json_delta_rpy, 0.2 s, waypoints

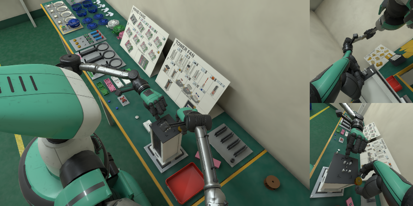R 431 -90 248, 1 0 -100, 42 91 0, 28, tips 15 25 125, 24 68 126, 6 69 125, -10 40 66, -22 39 59. L 379 0 239, 1 -71 -70, 2 70 -71, 0, tips 21 -44 80, 17 -51 125, 6 -43 75, -10 -40 66, -22 -39 60. Base. Camera 117 -419 985, 31 53 -79, 83 -55 -4

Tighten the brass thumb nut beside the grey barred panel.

{"right": {"position": {"x": 0.6, "y": -0.7, "z": -0.6}, "rotation": {"roll": 0.2, "pitch": 0.3, "yaw": -0.2}, "grip": 0.27, "thumb": {"thumb_x": 0.0, "thumb_y": 2.5, "thumb_z": 0.0}, "index": {"index_x": -0.5, "index_y": -2.5, "index_z": 0.0}, "middle": {"middle_x": 0.0, "middle_y": -2.0, "middle_z": 0.0}, "ring": {"ring_x": -0.1, "ring_y": 0.0, "ring_z": -0.9}, "little": {"little_x": 0.5, "little_y": 0.2, "little_z": -1.2}}, "left": {"position": {"x": 0.8, "y": -2.1, "z": -5.3}, "rotation": {"roll": 0.3, "pitch": 0.2, "yaw": 0.2}, "thumb": {"thumb_x": 0.2, "thumb_y": 0.2, "thumb_z": -0.2}, "index": {"index_x": -0.9, "index_y": -2.0, "index_z": 0.0}, "middle": {"middle_x": 0.1, "middle_y": 0.3, "middle_z": 0.8}, "ring": {"ring_x": 0.2, "ring_y": 0.4, "ring_z": 0.5}, "little": {"little_x": 0.2, "little_y": 0.9, "little_z": 0.3}}, "base": {"forward": 0.4, "left": -0.8, "turn_left": 0.0}}
